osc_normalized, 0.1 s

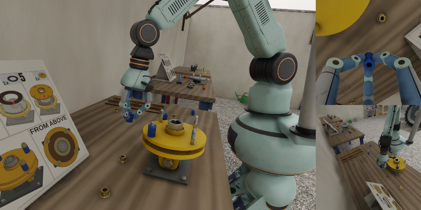R 431 266 936, 8 5 -100, 96 25 9, 17, tips 0 -15 146, 15 9 146, -14 8 146. Base. Camera 230 812 1145, 20 -94 -28, -97 -24 11

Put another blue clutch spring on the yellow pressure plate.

[-0.095, -0.011, 0.117, 0.001, -0.013, 0.049, 0.97, 0.000, 0.000, 0.000, 0.000, 0.000, 0.000, 0.000, 0.000, 0.000, 0.000, 0.000, 0.000]
